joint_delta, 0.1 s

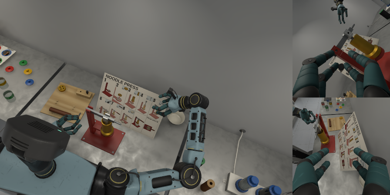R joints 66 71 -44 83 120 -91 30, 503 -332 380, 18 69 -71, 97 -25 0, 58, tips 19 -37 131, 19 37 131, -19 38 131, -19 -37 131. L joints -29 46 -23 132 2 16 53, 365 61 246, 65 -75 15, -32 -44 -84, 31, tips 19 24 131, 19 -24 131, -19 -13 133, -19 13 134. Torso joints 790. Base. Camera -96 -274 1281, 57 1 -82, 21 -97 13

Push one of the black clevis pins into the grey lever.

R500499500500499500500501t500499500i500500500m500500500r500500500 L551537447499400573466499m500512496r500488496 B500500500
